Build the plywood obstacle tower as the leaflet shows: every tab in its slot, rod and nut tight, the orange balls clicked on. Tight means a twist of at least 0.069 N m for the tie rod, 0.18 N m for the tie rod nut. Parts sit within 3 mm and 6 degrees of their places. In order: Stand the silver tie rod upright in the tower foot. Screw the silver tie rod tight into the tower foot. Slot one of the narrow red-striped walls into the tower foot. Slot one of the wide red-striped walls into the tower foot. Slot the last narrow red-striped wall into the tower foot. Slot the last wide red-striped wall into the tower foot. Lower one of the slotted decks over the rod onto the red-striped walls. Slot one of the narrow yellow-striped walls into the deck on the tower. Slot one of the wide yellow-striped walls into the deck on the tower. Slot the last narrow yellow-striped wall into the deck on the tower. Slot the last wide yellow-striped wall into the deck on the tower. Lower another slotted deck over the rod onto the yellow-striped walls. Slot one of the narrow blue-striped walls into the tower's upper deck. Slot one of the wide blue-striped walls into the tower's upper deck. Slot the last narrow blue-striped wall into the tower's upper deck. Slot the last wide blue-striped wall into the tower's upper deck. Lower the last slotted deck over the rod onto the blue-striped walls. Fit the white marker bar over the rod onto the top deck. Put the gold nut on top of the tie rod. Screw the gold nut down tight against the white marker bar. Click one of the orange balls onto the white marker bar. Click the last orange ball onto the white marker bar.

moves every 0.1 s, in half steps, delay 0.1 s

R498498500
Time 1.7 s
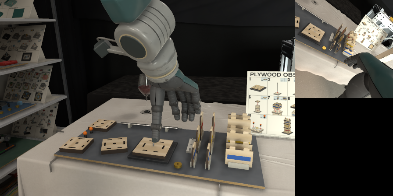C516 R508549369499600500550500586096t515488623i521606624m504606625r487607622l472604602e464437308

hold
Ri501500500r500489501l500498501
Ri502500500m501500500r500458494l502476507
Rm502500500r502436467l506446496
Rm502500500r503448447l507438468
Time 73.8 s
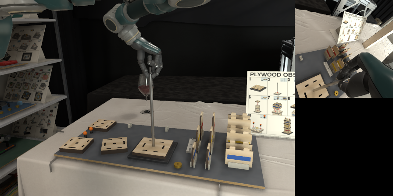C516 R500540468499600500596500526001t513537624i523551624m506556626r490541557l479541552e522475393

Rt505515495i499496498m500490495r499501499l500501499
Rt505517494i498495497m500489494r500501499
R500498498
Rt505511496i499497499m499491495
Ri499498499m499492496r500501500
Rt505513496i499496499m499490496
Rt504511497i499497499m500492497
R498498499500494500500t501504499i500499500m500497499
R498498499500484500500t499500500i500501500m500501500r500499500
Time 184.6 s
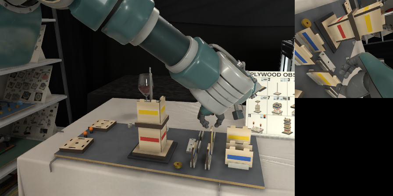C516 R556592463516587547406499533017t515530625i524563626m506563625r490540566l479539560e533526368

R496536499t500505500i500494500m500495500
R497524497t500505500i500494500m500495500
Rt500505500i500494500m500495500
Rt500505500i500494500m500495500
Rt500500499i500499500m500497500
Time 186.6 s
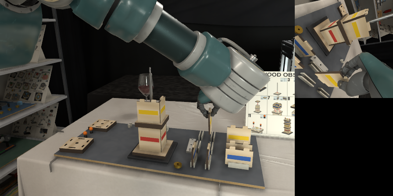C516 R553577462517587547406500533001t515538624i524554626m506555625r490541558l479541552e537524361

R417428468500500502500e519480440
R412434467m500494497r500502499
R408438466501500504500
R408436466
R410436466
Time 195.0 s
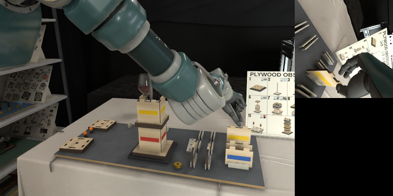C516 R582590465547587483533500594020t515530624i524564626m506564625r490541566l478539560e523535374

R497540503496500501500t500505500i500493500m500495500
R498536500t500505500i500493500m500495500
R496522501498500500500t500505500i500493500m500495500
Rt500505500i500494499m500495500
R498498499t500500499i499497499m500495500
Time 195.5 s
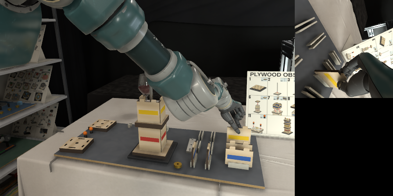C516 R582599466546587481534503594004t515536625i525555627m506556625r490541566l478539560e520534379

Rt500504499i499496499m500499500
Rt501509497i498494498m500498498r500500499l501501499
R498494499t501514496i498493498m500497498r500500497l501500497
R498478499t501514495i498492497m499496497
R498458499r500500497l501500497
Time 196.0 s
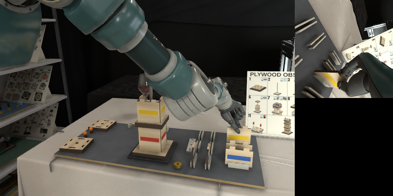C516 R582598466546587481534503594002t515537625i524554626m507554625r490541564l479539558e520534379

R497448497t501513496r500500497l501500497
R497450497
R498468499m500495498r500500497l500500498
R498486500t502512496r500500497l500500498
hold
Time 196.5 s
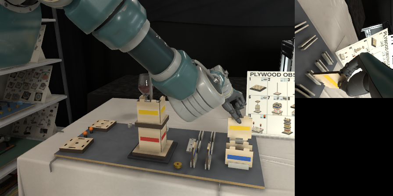C516 R582588466546587481534503594001t514538624i524553626m506555625r490540560l479539554e523534376

Rr500501497l500501498
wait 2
R497498497
Rt503512496m500494497r499501499l500501499
R497496497
hold
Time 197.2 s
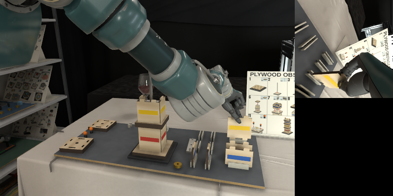C516 R582588466546587481534503594001t514538624i524553626m506555625r490541557l479540552e523534376

Rr500502499l500501499
hold
R481482507
R450454524502502500500
R427432538503502497500
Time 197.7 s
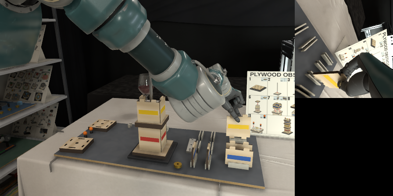C516 R580586467546587481534503594001t515538624i524553626m507555625r490543556l478542550e523534376

R419424542503502497500
R419426542504502499500
R419426542
R419426540502502500500
R421424539503504497500
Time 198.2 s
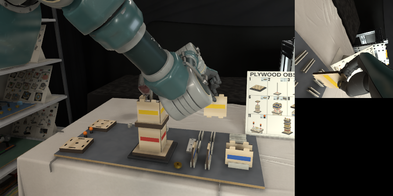C516 R560567478546587483535500594001t515538624i524553626m507555625r490543556l478542550e518535381

R418428538
R414430537504502499500
R408436530504502499500
R402444519504502499500
R394456504502502500500
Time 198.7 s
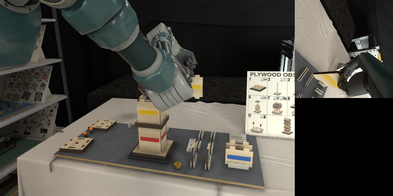C516 R535548488547587485538495593001t515538624i524553626m507555625r490543556l478542550e508533394

R389472489502504500500e464510515
R388492477504504499500
R390506470
R409534472502502500500
R440570481
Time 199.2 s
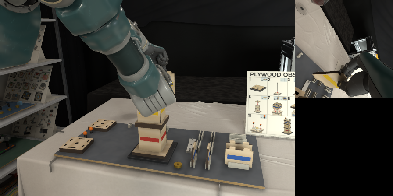C516 R510546484547587487539493592001t515538624i524553626m507555625r490543556l478542550e500537395

R467584483
R481566474
R488536474
R492514483
hold
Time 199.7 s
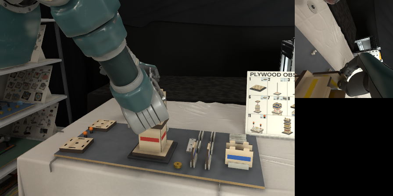C516 R503561478547587487540492591001t515538624i524553626m507555625r490543556l478542550e495545387

hold
hold
hold
R497500495
R494504493500498500500
R494506493
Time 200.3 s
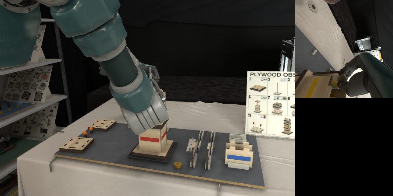C516 R503561478547587487540493591001t515538624i524553626m507555625r490543556l478542550e495545387

R497504497
R498506499
R498508500
R496512499e509498502
R498512499e515494501
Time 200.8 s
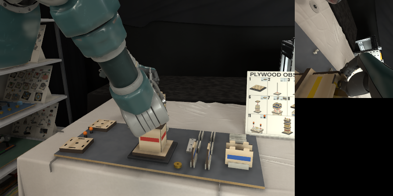C516 R503563477547587487539493592001t515538624i524553626m507555625r490543556l478542550e495546385

R500508498e511496502
hold
Rt504513496
hold
hold
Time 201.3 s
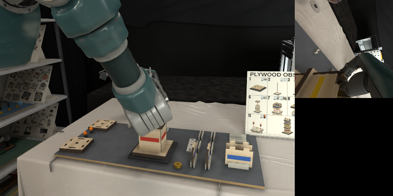C516 R503565477547587487539493592001t515538624i524553626m507555625r490543556l478542550e497545385

hold
R496498499t502506498i499496499m500497499
R496496499t499500500i500499500m500499500
R496494499t500499500i500501500m500501500
R496488501t500499500i500502500m500502500
R492472502t500498500i500503500m500503500
R486454503t500498500i500503500m500503500
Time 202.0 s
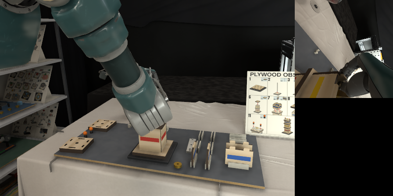C516 R502564477547587487539493592005t515535625i524554626m507556625r490543556l478542550e497545386

R484446502t500492500i499511500m500508500r500498504l500499503
R486448501t500495500i499509499m500506500r500499503
R492466500r500498506l501498506
Ri500502499l501499503
R498498499r500500504l501498504
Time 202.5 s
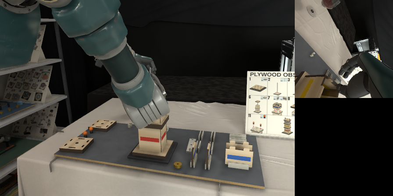C516 R500553478547587487539492592020t514529625i523564626m507564625r490542559l478541554e496543391

Rr500500502l501499503
Rr500500502
Rr500500502l500500502 B506506500
Rr500500502 B516515500
Rr500499501 B527527500
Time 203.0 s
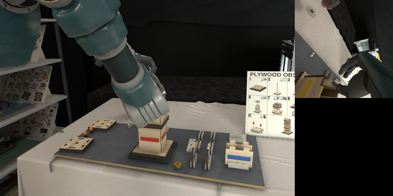C516 R500552479547587487539492592020t515529625i524565625m507564625r490541565l479539559e496543391

Rr500499501 B535536500
B541541500
B543542500
B540540500
B534535500
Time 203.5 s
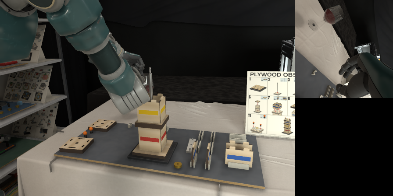C516 R487553505547587487539493592020t515529625i524565625m507564625r490540566l479539559e485543415

B526526500
B516516500
hold
hold
hold
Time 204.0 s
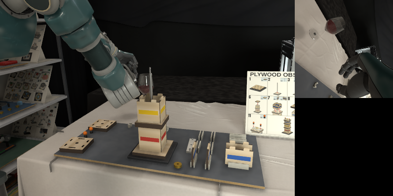C516 R481553517547587487539493592020t515529625i524565625m507564625r490540566l479539559e477543430

hold
hold
hold
hold
hold
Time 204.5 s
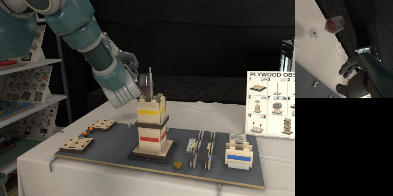C516 R481553517547587487539493592020t515529625i524565625m507564625r490540566l479539559e478543429

hold
hold
R473532508505498513500
R447566521510496524500e483514488
R434586526513496530500e502506489
R436584525514496532500e508504490
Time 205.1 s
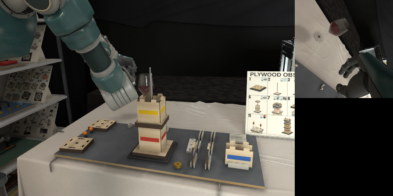C516 R476560519539591490539493592020t514529625i524565625m507564625r490540566l479539559e475544428

R438584523514496534500e490512486
R436584523514496534500e474518484
R434584524514496532500
R436586525514496532500
R436586525514496532500
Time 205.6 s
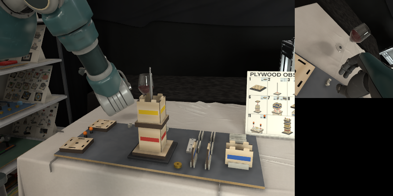C516 R457584527510599503538494592020t514529625i524565625m507564625r490540566l479539559e470548424

R438586525514496532500
R436586523514496532500
R441580522513496530500
R460550514509498520500
R485518506
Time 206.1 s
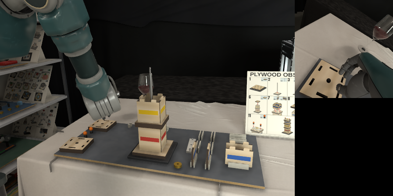C516 R441606534483598513536494593020t514529625i524565625m507564625r490540566l479539559e462550424

hold
R500500498502500500500
hold
hold
hold
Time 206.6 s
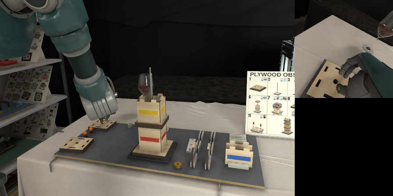C516 R440607534481597514536493593020t514529625i524565625m507564625r490540566l479539559e461550424

hold
hold
R498500500
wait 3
Rt500498500i500503501m500501500
Rt500483502i501520501m500512501r500499505l500500501
Rt500460498i500542495m499534499r498509529l501500515
Rt500445487i499555485m498554490r496543548l497521541
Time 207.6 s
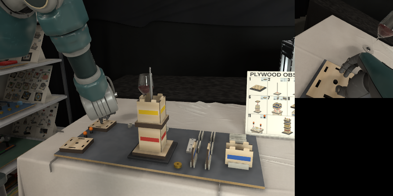C516 R440607534481597514536493593038t514520626i524576627m507571626r490540569l479539560e461550424

Rt499453482i497541484m497548485r494581536l492563539
Rt498471483i497522488m498534483r496575513l489584509
Rt501487490i498511492r502551491l493565485
Rt501495495l499526484
Rr503509495l501507492
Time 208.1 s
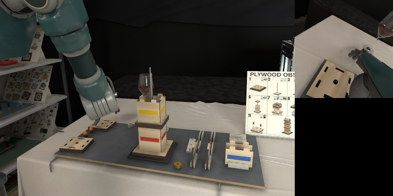C516 R440607534481597514536493593096t514465608i521628609m504629609r486625608l469620589e461550424

R498504499t500507506i500493506m500494506r501495505l503495505
R498510499t500512510i500488510m500488510r500489509
R498516499i500487510m500488510r500488509l501495505
R498518499t501509506i500491506m500489508r500493505l500495504
R498518499t501506503i500494504m500495503r500495503l500495504
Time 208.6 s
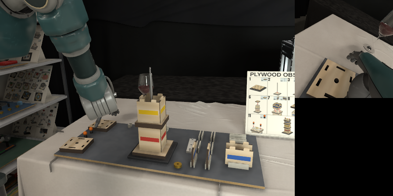C516 R440610534481597514536493593096t515474616i521618617m504619618r488618615l472616594e461550424

R498518500t500504502m500496502r500496503
R498518500t500501501i500499500m500499500
R498518499t500501500i500494502m500496502r500499501
R498514499t500495498i500499501m500499501
R498506499t500501501
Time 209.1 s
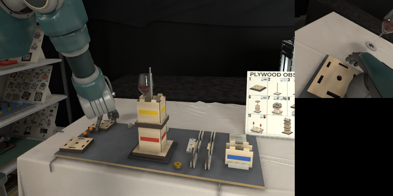C516 R440615534481597514536493593096t515479618i521611621m504612622r488614618l472611598e459550426

Rt500511504i500498501m500498501
Rt500503501i500501500m500501500
hold
Rt500500501i500485504m500486503r500485504
Rt501512505i500484505m500484502r499484504
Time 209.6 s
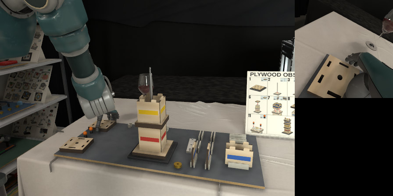C516 R440615534481597514536493593096t515482619i521613621m504613622r488614618l472611598e459550426

Rt502513504i500485504m500484502r499484504
Rt502513503i500484503m500485501r500486501
Rt501512502i501483502m499484500r500484501
Rt499512503i501486502m499484500r500484501
Rt497515503i501490501m499484499r500484500
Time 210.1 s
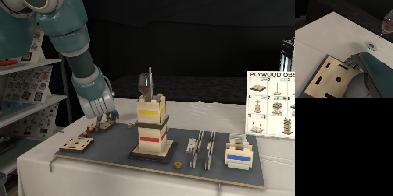C516 R440615534481597515536493593096t519482620i521597625m504596625r487596622l472611598e459550426

Rt495516503i501491501m500484499r501484500
Rt494516503i501492501r501485500
Rt493515503
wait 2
R500488498
R500472498
R498452500e518498498
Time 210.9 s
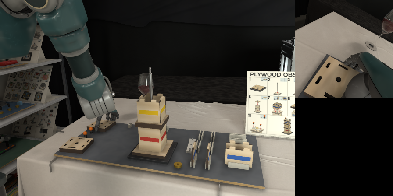C516 R440614534481597514536493593096t520482621i521597625m503595625r486595622l472611598e459550425

R498442500
R498458500
hold
R498498499
hold
R501492496500496500500
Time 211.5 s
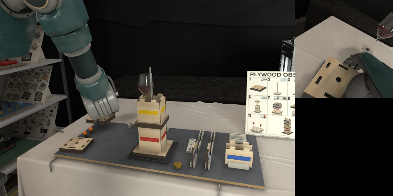C516 R440605534481597514536493593096t520482621i521597625m503595625r486595622l472611598e462550424

R515464478500484500500
R530432460500470500500
R538412450500462502500
R539408448500460502500
R537410448500460500500
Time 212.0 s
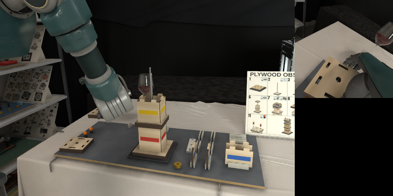C516 R445594528479597511520493598096t520482621i521597625m503595625r486595622l472611598e475549418

R535410449500458500500
R535410449500458502500
R537408448500460502500
R537410448500460502500
R537408448500460500500
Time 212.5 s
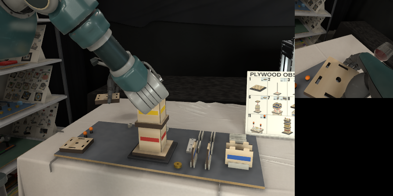C516 R456571514476597504484492598096t520482621i521597625m503595625r486595622l472611598e499540411

R537408448498460500500
R537408448499460502500
R538408450500460502500
R538410450500460502500
R537410448500460500500
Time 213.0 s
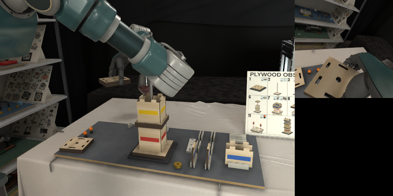C516 R466548501475597496451491587096t520482621i521597625m503595625r486595622l472611598e514527408

R539414448500460500500
R543420447500460500500
R549430447499460502500
R557444445499460502500
R567460443500460500500
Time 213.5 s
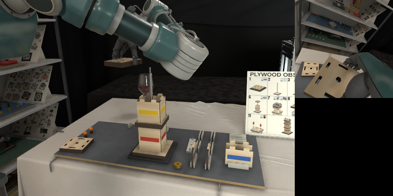C516 R477528487478597488424491564096t520482621i521597625m503595625r486595622l472611598e522516406

R577476443500460500500
R579494442500462500500
R569516453498468500500e515480476
R551534463498476500500e516478474
R526526479e510484483
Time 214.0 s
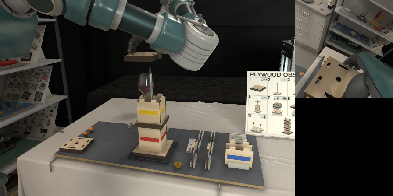C516 R498526472483597481406490534096t520482621i521597625m503595625r486595622l472611598e527508400

R506508492500496500500e504492493
hold
hold
R498508499
R497518497
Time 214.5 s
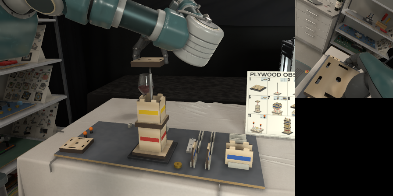C516 R500528471483597481405490530096t520482621i521597625m503595625r486595622l472611598e528507399

R495526497
R496530499
R496532499
R498532499
R498546499
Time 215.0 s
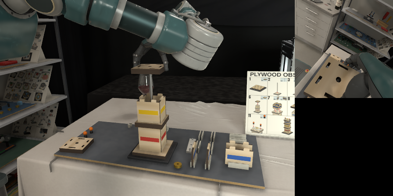C516 R500535470483597481405490530096t520482621i521597625m503595625r486595622l472611598e527510397

R498560499
R498570499
R498568499
R498558499
R496542499
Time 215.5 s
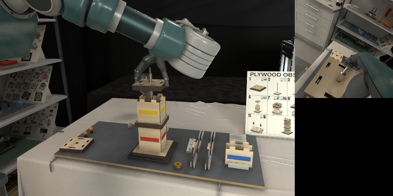C516 R500552470483597481405489530096t520482621i521597625m503595625r486595622l472611598e524516396

R498524499
hold
hold
hold
hold
R496498499
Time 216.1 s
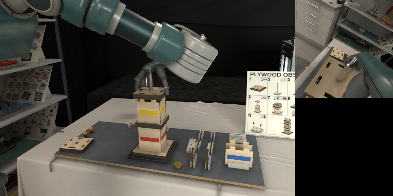C516 R500557470483597481405490530096t520482621i521597625m503595625r486595622l472611598e524517395

R496500499501500498500
hold
R498502499
R498506499
R498508499
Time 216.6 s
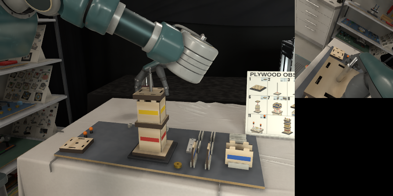C516 R500557470484597481405490530096t520482621i521597625m503595625r486595622l472611598e524517395

R498510499
R498510499
R496506499
hold
R498500499
hold
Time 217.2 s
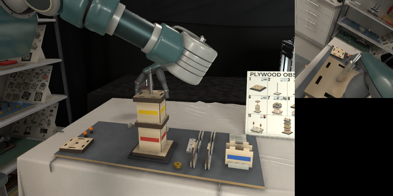C516 R500560470484597481405490530096t520481620i521597625m503596625r486595622l472611598e523518395

Rt495511503i501494501m500488500r501490500
Rt498504501i500498500m500496500r500496500
Rt500499500i500501500m500501500r500501500
Rt500499499i500501500m500501500r500501500l500502499
Rt499498499i500502500m500502500r500502500l500503498
Rt499498498i500502500m500502500r500502500l500503497
Rt499496497i500506499m500507500r500504500l500504496
Rt496491493i500515493m501517495r501515496l499509491
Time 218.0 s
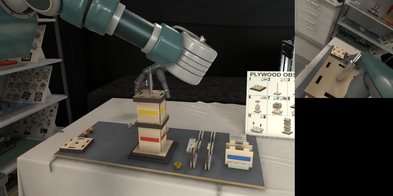C516 R500560470484597481405490530096t520477618i521601625m503599625r486598622l472613596e523518395

Rt495490492i500515493m501517494r501513496
Rt496495496r501510497l499506494
Rt498501500r500508496l500499501
Rt500504503r500506497l501496504
Rt500505504l501496504
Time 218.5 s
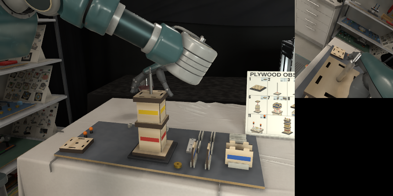C516 R500560470484597481405490530096t515470612i521616618m504617619r487614617l471620589e523518395

Rt502505503l501496504
Rt503504503l500496504
Rt501503502
hold
Rt498501500
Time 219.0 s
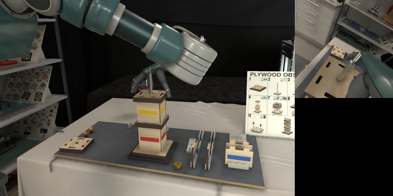C516 R500560470484597481405490530096t516477617i521616618m504617619r487617615l471614595e523518395

R496498499
R496494499
R498488500t499500500
R499468504
R500448510
R507444531
R511452549
